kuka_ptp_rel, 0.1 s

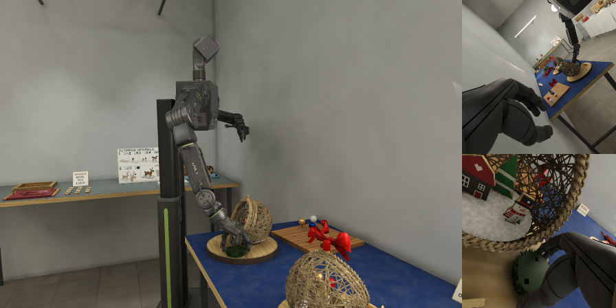R joints 1 74 -71 66 70 19 22, 273 -573 39, 1 -1 -100, 99 -11 1, 67, tips 13 0 104, 20 79 105, 5 79 105, -8 34 52, -18 33 48. L joints 94 125 -114 126 -39 62 87, 242 331 366, 14 -39 -91, -31 85 -42, 22, tips 12 -22 104, 20 -56 106, 5 -57 105, -8 -34 56, -18 -33 50. Torso joints 912. Base. Camera 372 -1632 473, -10 99 -10, 99 10 -2

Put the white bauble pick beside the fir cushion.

R: PTP_REL {A1 -0.68, A2 1.35, A3 0.77, A4 1.93, A5 1.94, A6 -0.69, A7 -1.56}
R: GRIP(66.5)
R: SET_little({little_x -0.3, little_y 0.2, little_z 1.2})
L: GRIP(22.2)
